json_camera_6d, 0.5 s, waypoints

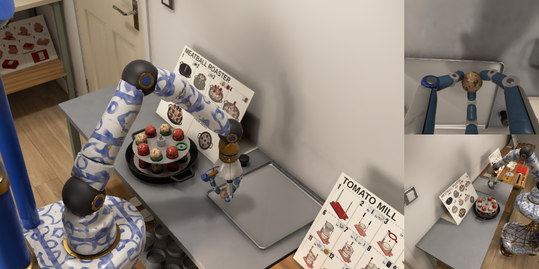R 78 188 1686, -2 79 62, -13 -61 78, 33, tips 0 -25 146, 22 13 146, -21 12 146. Base. Camera 1235, 0 -79 -61
{"arm": {"position": [0.078, 0.188, 1.686], "rotation": [-0.991, 0.068, -0.114, -0.132, -0.612, 0.780], "gripper": 0.033, "thumb": [0.000, -0.025, 0.146], "index": [0.022, 0.013, 0.146], "middle": [-0.021, 0.012, 0.146]}, "base": [0.000, 0.000, 0.000]}

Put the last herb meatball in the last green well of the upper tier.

{"arm": {"position": [0.011, 0.095, 1.729], "rotation": [-0.991, 0.066, -0.117, -0.132, -0.611, 0.781], "gripper": 0.018, "thumb": [0.000, -0.016, 0.143], "index": [0.011, 0.006, 0.141], "middle": [-0.010, 0.007, 0.142]}, "base": [0.000, 0.000, 0.000]}
